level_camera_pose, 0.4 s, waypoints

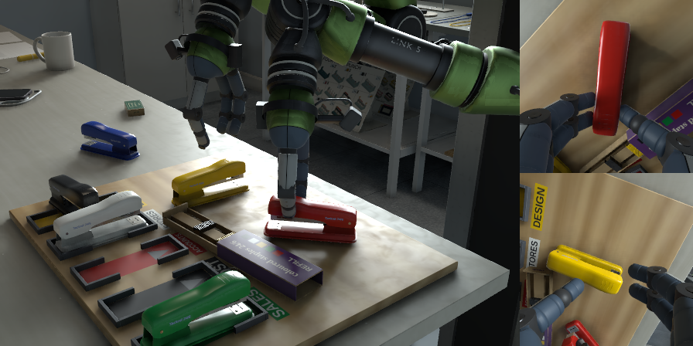R -67 304 851, 1 100 0, 50 -1 87, 47, tips 0 -33 145, 12 31 147, -12 31 146. L 37 348 705, 1 100 5, -14 5 -99, 20, tips 0 19 144, 12 -18 146, -12 -18 146. Camera 1160, 0 40 92, 100 1 0
R483576463501600500550499587047t500500500i500500500m500500500 L509587426501600505486505401020t500500500i500500500m500500500

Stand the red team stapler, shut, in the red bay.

L506580425475597505514509401005t500480491i500516494m500517494
